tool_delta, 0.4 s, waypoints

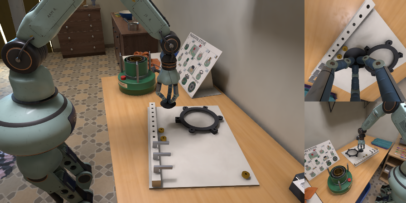R 64 491 802, 0 100 0, 97 0 23, 8, tips 0 -11 146, 11 6 145, -11 7 146. Base. Camera 644, 0 53 85, 100 1 0

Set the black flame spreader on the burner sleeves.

R641478447500501468492t500514492i482490489m518489488 B500500500
